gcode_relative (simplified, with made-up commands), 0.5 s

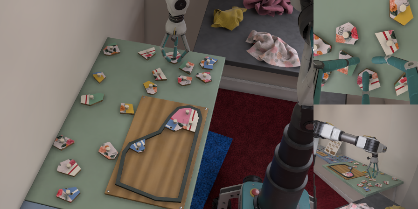R 497 -358 74, 0 0 -100, 87 -49 0, 29, tips 0 -21 199, 18 11 200, -18 11 200. Base. Camera 378 1156 1420, 9 -67 -73, -99 -13 1

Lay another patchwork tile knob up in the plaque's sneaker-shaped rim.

G91 G1 X7.0 Y-53.7 Z-24.0 A-0.4 B0.2 C-6.6 S29.0
